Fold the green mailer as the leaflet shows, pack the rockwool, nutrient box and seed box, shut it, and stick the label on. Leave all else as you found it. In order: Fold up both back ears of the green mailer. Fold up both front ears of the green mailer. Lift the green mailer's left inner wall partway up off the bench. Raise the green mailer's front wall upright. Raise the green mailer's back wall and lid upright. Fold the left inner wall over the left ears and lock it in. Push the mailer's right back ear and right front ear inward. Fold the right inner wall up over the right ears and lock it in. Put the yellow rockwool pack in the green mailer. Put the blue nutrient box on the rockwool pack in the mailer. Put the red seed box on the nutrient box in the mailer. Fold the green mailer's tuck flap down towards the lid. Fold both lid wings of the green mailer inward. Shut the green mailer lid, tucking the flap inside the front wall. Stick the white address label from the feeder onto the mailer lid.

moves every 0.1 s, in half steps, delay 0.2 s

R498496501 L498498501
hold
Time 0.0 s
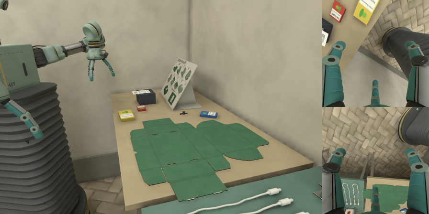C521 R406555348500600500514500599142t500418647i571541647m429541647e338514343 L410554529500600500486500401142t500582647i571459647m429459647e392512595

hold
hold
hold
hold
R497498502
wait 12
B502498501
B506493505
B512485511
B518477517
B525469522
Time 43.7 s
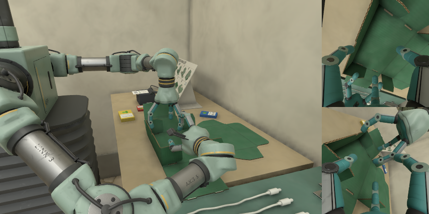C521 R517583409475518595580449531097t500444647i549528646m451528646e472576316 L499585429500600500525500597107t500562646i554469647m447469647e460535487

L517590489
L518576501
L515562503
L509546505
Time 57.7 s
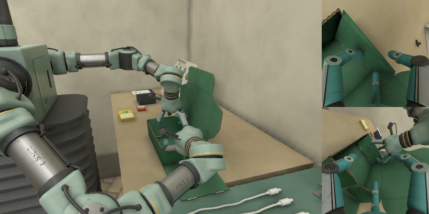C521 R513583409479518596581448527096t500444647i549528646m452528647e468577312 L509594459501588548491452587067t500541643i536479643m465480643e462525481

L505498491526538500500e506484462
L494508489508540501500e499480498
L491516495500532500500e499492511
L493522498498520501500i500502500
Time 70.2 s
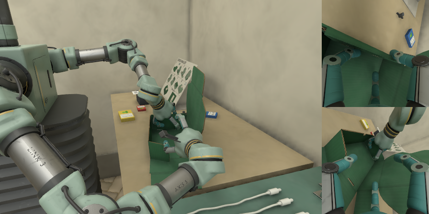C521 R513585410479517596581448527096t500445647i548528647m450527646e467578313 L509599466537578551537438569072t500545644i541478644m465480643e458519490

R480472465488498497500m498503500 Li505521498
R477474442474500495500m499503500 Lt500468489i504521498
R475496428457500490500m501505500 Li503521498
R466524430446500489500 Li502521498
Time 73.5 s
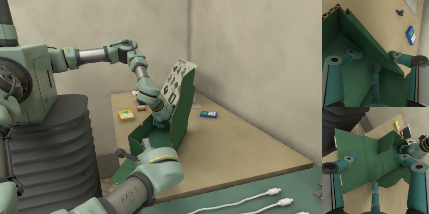C521 R483598386478551583577457547096t500444647i548528647m451528647e451562284 L508601465538577551541436565066t500541643i535479643m465480643e459519490

R493522511
R497520502
R498516501
hold
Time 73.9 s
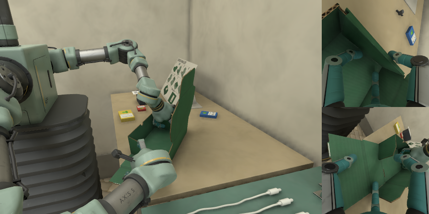C521 R481602390477550584577457547096t500444647i548528647m451528647e451565286 L508601465538577551541436565066t500541643i535479643m465480643e459519489

R498510501
Rt500497500m499497500
Rm498497500
Rt500496500m498496500
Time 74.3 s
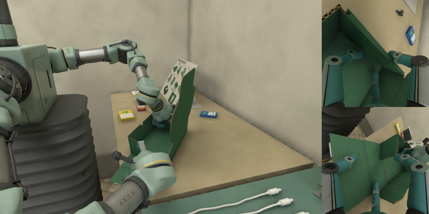C521 R481602389477550583578458547095t500446647i548528647m453530647e451565286 L508601465538577551541436565066t500541643i535479643m465480643e459519489

Rm497496500 L498496501500498500500
Rt500496500 L499490498500490500500
Rt500495500m496495500 L502480496502484499500
L502472496502482496500
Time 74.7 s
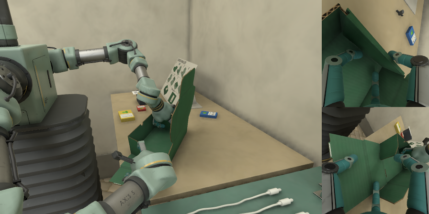C521 R481602389477550583578458547095t500446646i548528647m453530646e451565286 L508601465537577552540436566066t500541643i535479643m465480643e459519489

Rt500495500m496495500 L503468498504488492500
Rt500495500m496494500 L502468496504496489500
R500508500t500494500m495494500 L502472496504502489500
R504508499499498496500 L500480497502500493500
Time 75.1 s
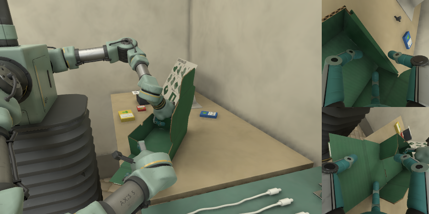C521 R481602390477550584578458547095t500445646i548528647m453529646e451565286 L509596464536575556532434568066t500541643i535479643m465480643e460517486

R512508496498494497500 L499490498500496497500
R524510492495490496500 L497496500500490500500
R539510488494484495500m494496500 L494498499500486500500
R552510485491478492500 L492498499500482500500
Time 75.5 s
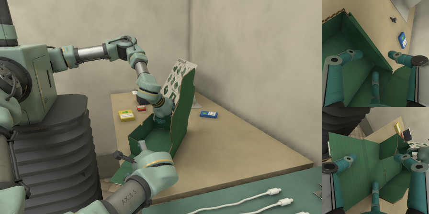C521 R482602389474550583576458549094t500444646i548528647m454526646e452565287 L509594464537573557529432568066t500541643i535479643m465480643e460515485

R563510484490474490500m491498500 L490498497500480500500
R572510485488470491500 L489498496500478500500
R577512485487468490500m490500500 L491498495502478499500
R583512489487464490500t500495501 L488498491502480499500
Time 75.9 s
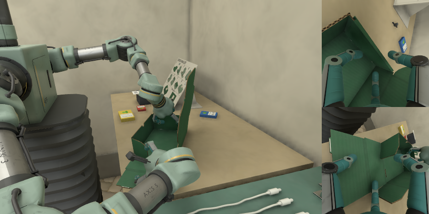C521 R491602387465555576568459561093t500444646i548528647m455525646e461565294 L508594464531573561522432570066t500541643i535479643m465480643e461516482

R585512492487462487500m488501500 L490498490502482499500
R585512495487462487500m488502500 L489498489500484500500
R582512497489464486500t500494500m487502500 L492498486500486500500
R576512500489468486500m486503500 L492496486500490500500
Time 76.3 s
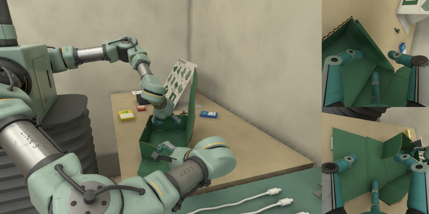C521 R504602385452561564553462576092t500445647i548528647m455525647e475560307 L506593462524572564513432572066t500541643i535479643m465480643e462516478

R567512501490470487500 L495496486502494499500
R557512501491474489500m485504499 L494496489
R544512501494478489500t500493499m485505499 L495498491
R531512501495484491500m484505499 L498498494
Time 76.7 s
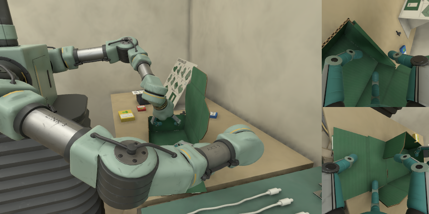C521 R516602385446566552537464586093t500445647i548528647m455525647e486553323 L505593460521572566510431572066t500541643i535479643m465480643e462517475

R520512500t500492499m483505499
R510512500496494495500m483505499
Rm483506499
hold
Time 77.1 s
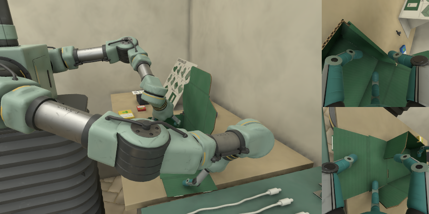C521 R520602385444569547530464588094t500445646i548528647m453527647e489550330 L504593459521572566510431572066t500541643i535479643m465480643e462516474

Rt500493500m483505498
Rm483505498
Rm482505498
Rm483504498
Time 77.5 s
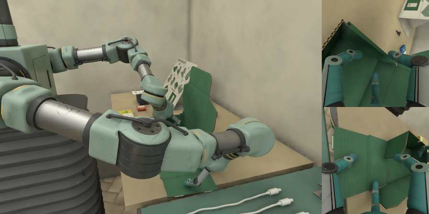C521 R521602385445569546529464589096t500444646i548528647m452529647e489550330 L504593459522572566510431572066t500541643i535479643m465480643e462516474

hold
L500500503
Rm483503498
hold
L498498501
hold
Rm484502498
Rt500494500 L508498504500508500500
L518500506498520501500
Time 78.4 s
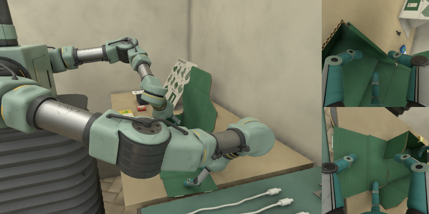C521 R521602385445569546529464589097t500443647i548528647m451529647e489550330 L504593459522572566510431572066t500541643i535479643m465480643e462517474

L525504509497526502500
Rm484501498 L522510508495524504500
L515514506496520505500
L508518504496518505500
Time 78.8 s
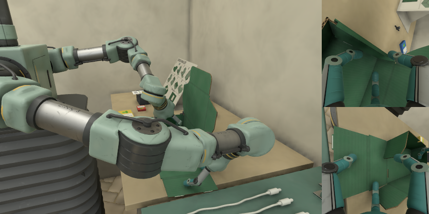C521 R521602385445569546529464589097t500443647i548528647m451529647e489550330 L508594460528573562519432571066t500541643i535479643m465480643e462517477

Rt500495500 L502518503498522504500
Rm484501498 L496518505497530502500
L492516506498536501500
L492518509498540501500
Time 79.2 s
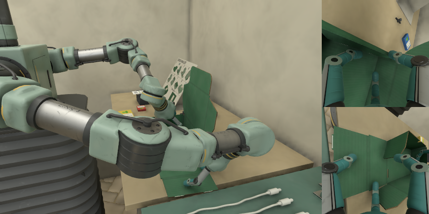C521 R520602385445569546529464589097t500444647i548528647m451529647e489550331 L509597460534575557529434569067t500543643i535479643m465480643e461518481

Rm485500498 L492520509500532503500t500497501
Rt500495499 L495520509496520505500t500495501
Rm486499498 L499522508496510508500t500493501i502501501
L500522510t500490500i504501501
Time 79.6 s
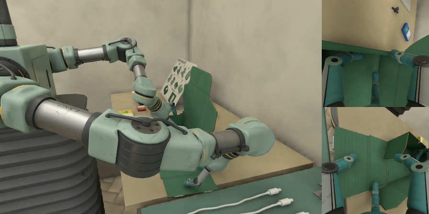C521 R520602385445570546528464589097t500444647i548528647m450530646e489550331 L508598460545574550541433562069t500548644i533478643m465480643e460517486

R500512497498500501500t500495500m487498499 L500522510496502508500t500488500i505502501
L500522510496502508500t500487499
Lt500485499i506502501
Rm488497499 Lt500484499i507503501
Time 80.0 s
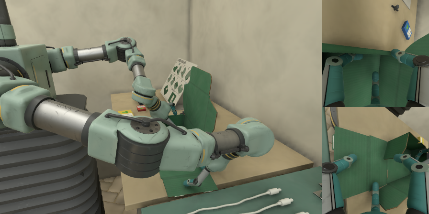C521 R520602385445569546528463589097t500444646i548528647m450530646e490550331 L508598460544575550542434562070t500549644i533478643m465480643e459517487

Lt500483498
Rm489497500 Lt500481498i508503501
Rm489496500 L506516508496490505500t500480498i508504501
L512506506498474501500t500479498i509504501
Rt500496501m489496500 L516496501499464498500t500479498i509505501
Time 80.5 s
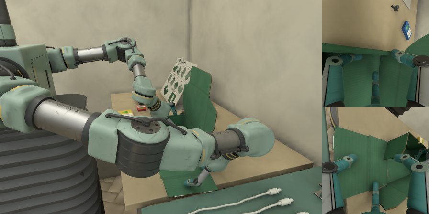C521 R520602385445569546528463589097t500444646i548528647m450530646e490550331 L508598460544575550542434562069t500548644i533478643m465480643e460517486

Rm490496500 L513486497499464498500t500480497
L506484495497474500500i505506500
L501486494497490502500
Rm489496499 L495496494498502504500t500491497i501503499
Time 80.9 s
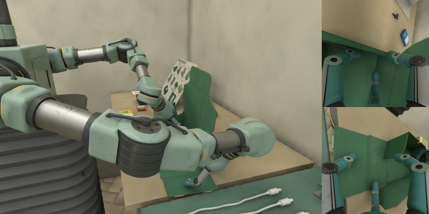C521 R521602385444569546529464589097t500443647i548528647m451529647e490550331 L510596461535573558528432568066t500537644i540479644m465480643e461517480

Rt500498500 L492506496498510504500t500497498i499502499
L492514499498514504500t500501499i498501499
L491520502498520504500t500502500i495497500
Rm490495499 L492524506498528504500t500502500
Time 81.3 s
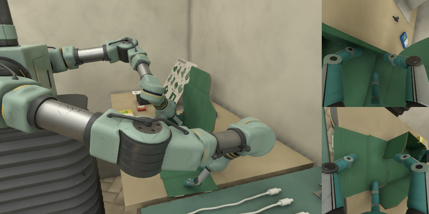C521 R521602385444569546529464589097t500444647i548528647m451529647e489550331 L510595460535574558529433569061t500531642i541483643m465480643e461517481

L492526509496536505500t500502500i496497500
L491528512495536506500t500501500
Rt500497499 L493528513495532509500t500499501
L495530514495522509500
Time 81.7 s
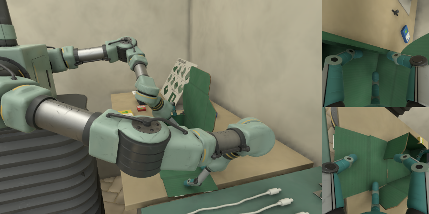C521 R520602385445569546528463589097t500445647i548528647m450529647e490550331 L508597459543574551540433563065t500540642i536480643m465480643e460517486

Rm492494500 L498530514i501500500
Rt500497500m492493500 L501530514496504508500t500492501i503500501
Rm493493500 Li504500501
Lt500489500i505501501
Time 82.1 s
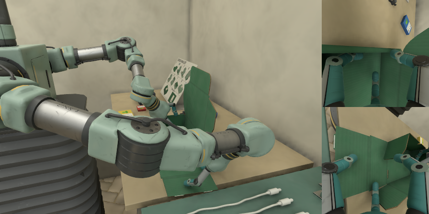C521 R520602385445569547528463589097t500445646i548528647m450530646e489550331 L508598459548575546548434557068t500547643i532479643m465480643e459517488

Rm494492500 Lt500487500i505501501
Lt500486500i506501501
Lt500485499i506501500
Rm495491500 L505518514494492505500t500484499i506501500
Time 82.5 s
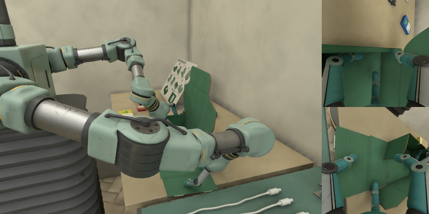C521 R520602385445569547528463588097t500445646i548528647m450529647e490550331 L508598459548574547547433557069t500547644i533479644m465480643e459517488

Rt500496501 L513510510496478498500t500483499i507502500
L516498508496464495500t500483499
Rm495491500 L515490506496456495500t500484499
Rm495491500 L511484507496446498500t500487498i502502500
Rt500498500 L503482508496432498500t500491498i500501500
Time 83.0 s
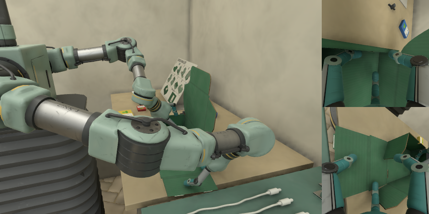C521 R521602385445569546529464589097t500444647i548528647m450528647e490550331 L510597460545572554537431562067t500539644i539479644m465480643e461517482

Rm495492500 L493486511497410500500t500496499i497499500
Rm495492499 L481492515496388501500t500501500i496499500
L477500513491400505500t500505501
Rt500499500 L481508508485434509500t500509501
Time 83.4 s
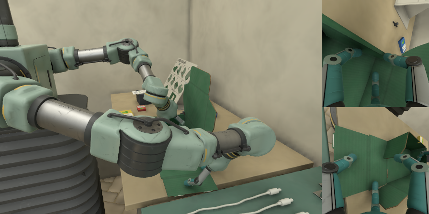C521 R521602385445569546529464589097t500443647i548528647m451528647e490550331 L510594462520572566508431572060t500530642i539480644m465480643e463520472

L487514503476468511500t500509501
L491518502467486513500t500507500
L491522502457492510500
Rm495492500 L490526500449494506500
